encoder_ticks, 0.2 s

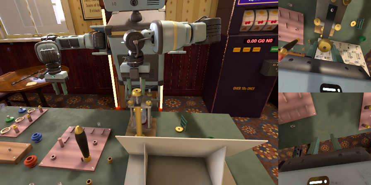R joints 126 89 -109 127 -92 86 39, 345 -418 962, 0 0 -100, -1 -100 0, 38. L joints 124 18 -96 91 103 -88 72, 488 45 1051, 0 0 -100, 0 100 0, 44. Torso joints 454. Base. Camera 1042 137 1346, -87 -13 -47, -12 99 -5
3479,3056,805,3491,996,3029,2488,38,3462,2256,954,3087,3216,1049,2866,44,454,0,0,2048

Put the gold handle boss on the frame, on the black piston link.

3479,3056,805,3491,996,3029,2488,38,3453,2258,950,3092,3207,1057,2871,34,454,0,0,2048
